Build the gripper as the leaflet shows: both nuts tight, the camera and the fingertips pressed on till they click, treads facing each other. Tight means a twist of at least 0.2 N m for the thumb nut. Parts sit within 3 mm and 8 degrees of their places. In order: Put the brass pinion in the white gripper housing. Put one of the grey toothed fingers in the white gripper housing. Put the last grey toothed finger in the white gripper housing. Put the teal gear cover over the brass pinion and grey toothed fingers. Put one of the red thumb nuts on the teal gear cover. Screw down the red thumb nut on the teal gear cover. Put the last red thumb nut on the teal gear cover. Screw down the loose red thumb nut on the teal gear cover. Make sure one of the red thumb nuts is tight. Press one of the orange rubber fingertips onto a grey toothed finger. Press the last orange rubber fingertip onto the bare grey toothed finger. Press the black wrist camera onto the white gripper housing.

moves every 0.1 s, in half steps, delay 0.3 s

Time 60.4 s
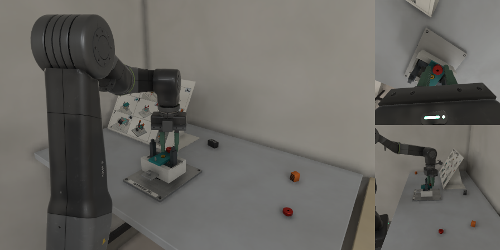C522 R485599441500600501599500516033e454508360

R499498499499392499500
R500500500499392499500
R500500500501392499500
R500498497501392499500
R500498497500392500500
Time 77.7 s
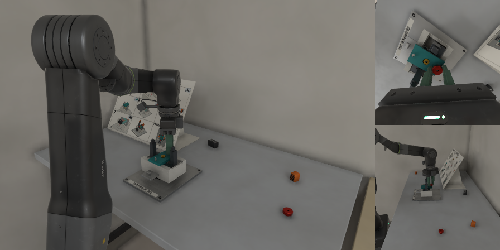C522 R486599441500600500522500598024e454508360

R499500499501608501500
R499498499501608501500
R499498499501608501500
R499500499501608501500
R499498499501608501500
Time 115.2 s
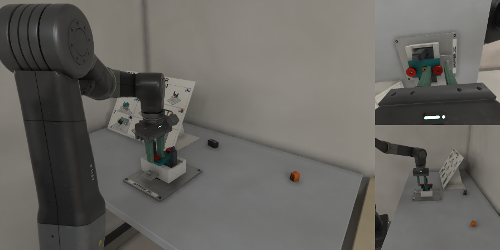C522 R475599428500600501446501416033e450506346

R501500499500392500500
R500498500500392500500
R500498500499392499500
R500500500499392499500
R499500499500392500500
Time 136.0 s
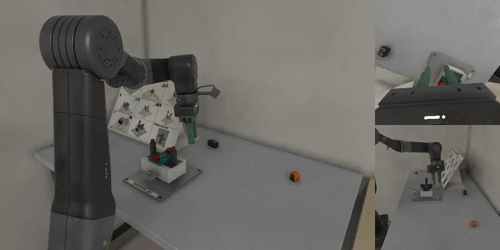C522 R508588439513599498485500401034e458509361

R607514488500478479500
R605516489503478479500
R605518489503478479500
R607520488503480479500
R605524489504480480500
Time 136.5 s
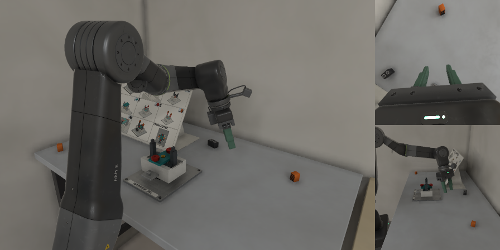C522 R538590436531595502506500400044e466511364

R603526489505478482500
R601528490507480481500
R598532490507480481500
R588538491505482482500
R573540491505486485500
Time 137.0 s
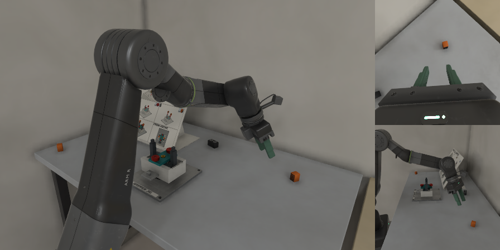C522 R568597433546588512526500403044e476514368

R546538494505490490500
R524530497503494495500
R509516498
R501504499501498499500
hold
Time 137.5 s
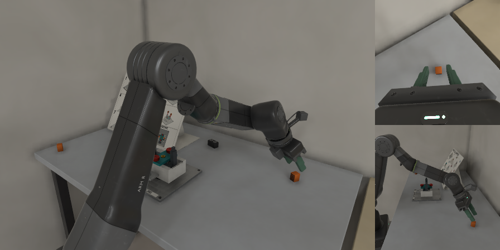C522 R589607431555580524540500408044e488520371

hold
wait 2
R496498498
R494496500
hold
hold
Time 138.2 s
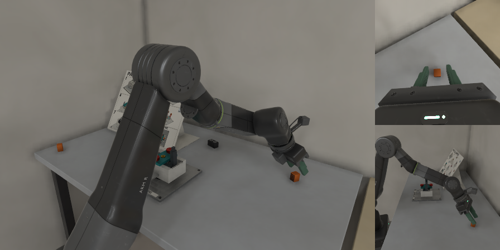C522 R591609431555579525541500409044e490521371

hold
R497518500500504500500
R496534501499506499500
R496536501
R497528500501502499500
R499514499
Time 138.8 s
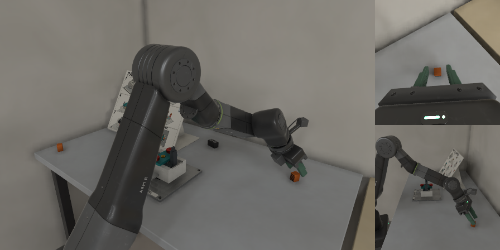C522 R590612431556579524539500408044e490521372

hold
R499498499
R499498499500500500464
hold
hold
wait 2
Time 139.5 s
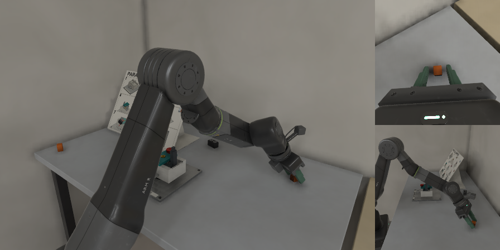C522 R590617431557579523538500408044e492523374

hold
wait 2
R484476501500492500500
R470456503500484500500
R450446502500474500500
R435450505500466500500
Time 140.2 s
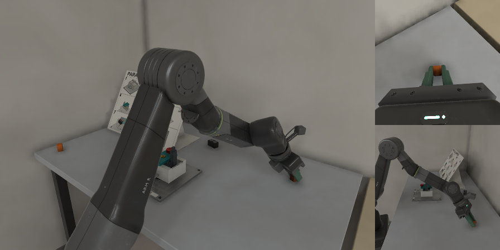C522 R590617431557579523538500408019e492523374

R425456506500464500500
R423462507500464500500
R425466506500464500500
R425470506500464503500
R425472506500462503500
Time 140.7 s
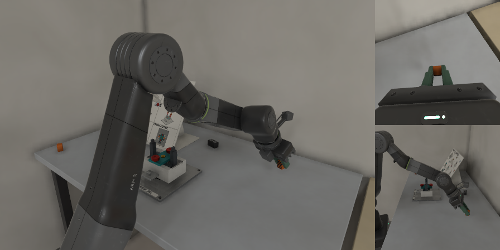C522 R574604433548579539563499423019e478513362

R425472506500462500500
R425474506500464500500
R425476506500464500500
R425478506500462500500
R425478506500462503500
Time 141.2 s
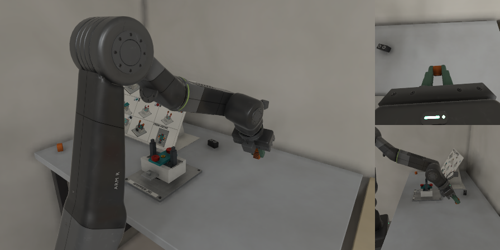C522 R553596435532579553586499449019e467508353

R425480506500464503500
R425480506500464500500
R425482506500462500500
R425482506499462501500
R426484507499464501500
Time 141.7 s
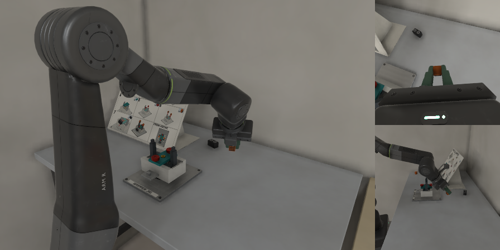C522 R535591436513579560598500479019e461506347

R426484507501464501500
R425484506501464501500
R426484504500462500500
R425486506500462500500
R426488507499464501500
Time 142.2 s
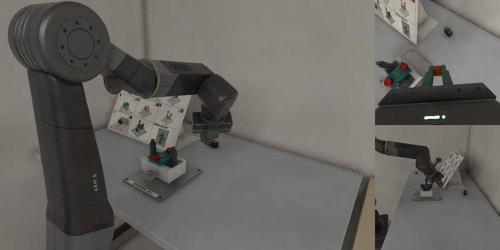C522 R514586438492579561599499514019e456505342

R425490506499464501500
R425490506501464501500
R426492504501464501500
R427494506500464500500
R432498508500466500500
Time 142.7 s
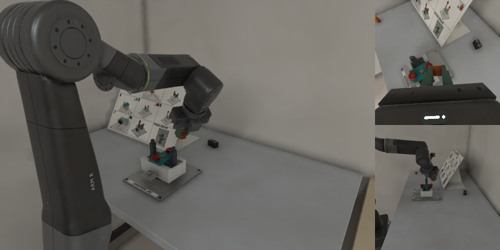C522 R491582440469579553586500550019e453505340

R439502504499470501500
R456510502499478501500
R472512501501486501500
R487508501501492501500
hold
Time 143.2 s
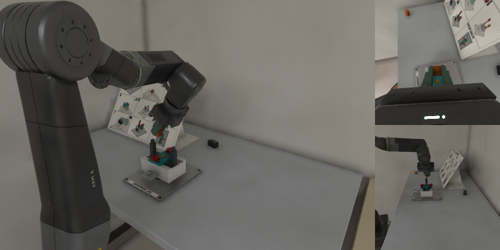C522 R474582442455579542568500573019e453505342

hold
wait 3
R501500499
hold
hold
hold
